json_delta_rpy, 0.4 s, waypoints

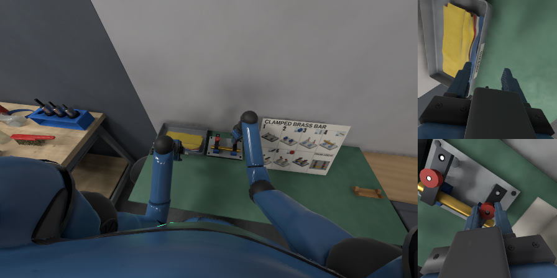R 601 -78 936, 13 12 -98, 67 -74 0, 28. L 445 220 974, 38 0 -93, -92 -8 -37, 58. Base. Head 9 54. Camera 102 11 1621, 58 9 -81, 15 -99 0

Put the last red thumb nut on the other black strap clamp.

{"right": {"position": {"x": -0.5, "y": 0.0, "z": -0.7}, "rotation": {"roll": 0.0, "pitch": 0.2, "yaw": 0.0}, "grip": 0.42}, "left": {"position": {"x": 0.1, "y": 0.1, "z": -0.1}}, "base": {"forward": 0.0, "left": 0.1, "turn_left": 0.0}}
